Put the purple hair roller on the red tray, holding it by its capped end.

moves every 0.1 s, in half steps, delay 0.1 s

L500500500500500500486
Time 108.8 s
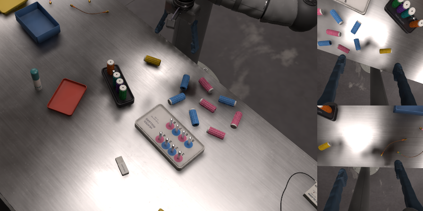C557 R486770545500600500417500556124e432702609 L537773488500600500417500555124e619717470

L495500497499496502500
L486502492496492503472
L465506480491480504500
L444510469484468507467
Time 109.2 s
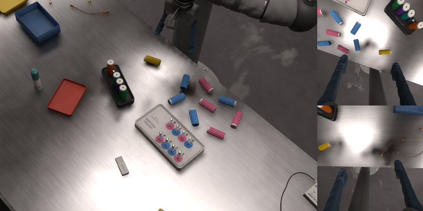C557 R486770545500600500417500556124e432702609 L536773487499600499415500553103e618717470

L425512458479456509500
L414514449474448510486
L407518445469442510500
L403520443468440507486
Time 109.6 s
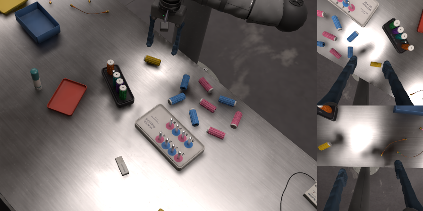C557 R486770545500600500417500556124e432702609 L524775480497599487405501530068e609717470

L403524443468440505500
L406526443467442502500e380506522
L410532445468442500500e372500531
L414538449467442497500e368492543
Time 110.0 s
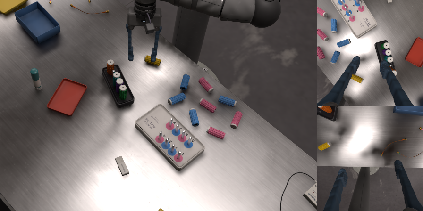C557 R486770545500600500417500556124e432702609 L508779471502595469400501496054e591717472

L424542455470448497500e373484550
L438542463472454496500e388494552
L458538472479466497500e414504543
L474530481485476498500e441506531
